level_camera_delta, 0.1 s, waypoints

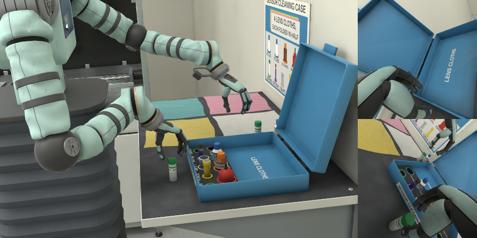R -54 509 1117, 0 100 0, 90 0 44, 41, tips 12 13 105, 18 66 105, 4 66 105. L 150 451 1292, 1 100 0, -89 1 45, 36, tips 13 -15 104, 18 -63 105, 4 -64 105. Base. Camera 591, -2 34 94, 100 7 0

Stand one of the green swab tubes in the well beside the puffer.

R500503499500500500501t500500500i500500500m500500500 L513499512500495500501t500501500i500498500m500500500 B500500499
